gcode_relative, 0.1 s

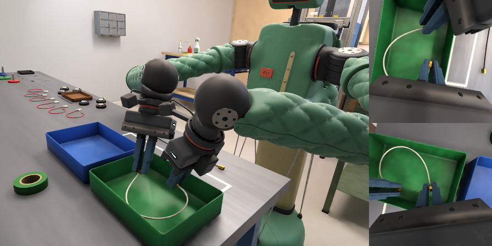R 940 68 48, 39 20 -90, 45 -89 0, 10. L 915 155 47, -1 -43 -90, -100 2 0, 10. Camera 1227 453 329, -69 -64 -34, -69 72 7

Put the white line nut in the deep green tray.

T1 G91 G1 X-0.4 Y-0.2 Z-6.6 A0.0 B0.0 C0.0 S0.0
T2 G91 G1 X-0.3 Y0.1 Z-6.7 A0.0 B0.0 C0.0 S0.0
